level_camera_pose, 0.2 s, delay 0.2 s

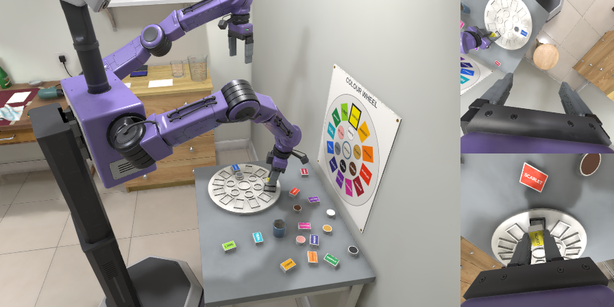R 143 796 923, -21 98 2, -9 0 -100, 27. L 29 397 1186, 0 100 0, -55 0 84, 94. Base. Camera 864, -2 59 81, 100 3 0
R536699481479598502491500400027 L507599547500600500445500584094 B500500500

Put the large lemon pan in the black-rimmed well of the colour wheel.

R535701480479598505479500402024
